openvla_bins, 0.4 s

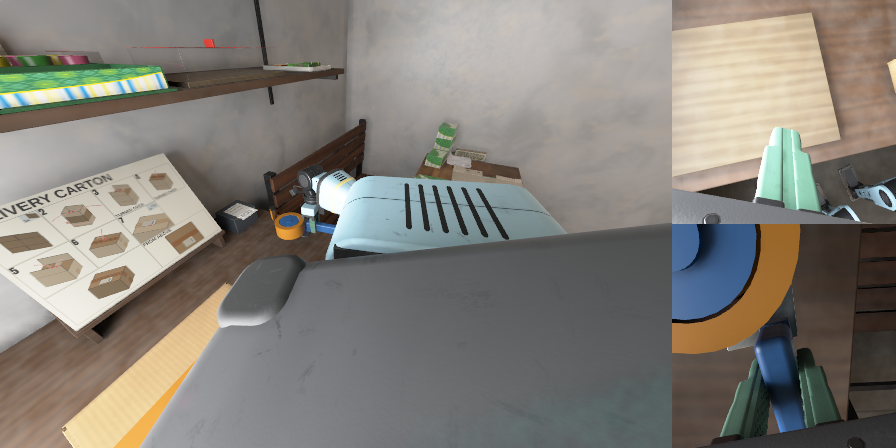R -79 12 856, 0 79 62, 30 -59 75, 22. L -429 416 38, -30 47 83, 77 -39 50, 0. Base. Head -77 38. Camera 600, 0 -79 -61

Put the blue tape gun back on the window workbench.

127 152 147 128 130 125 1 128 128 128 128 128 128 0 128 128 128 128 128
